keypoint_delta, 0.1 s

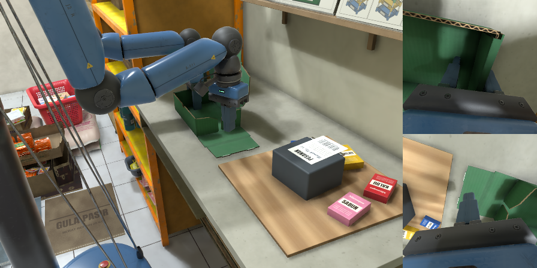R 46 450 850, 0 100 0, -75 0 66, 0. L -56 517 1156, 1 100 -1, -36 1 93, 40. Base. Camera 1401, -3 48 87, 100 6 0

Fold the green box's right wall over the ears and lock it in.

R513511486498500494501500508 L500506500497499505501500497 B500500500
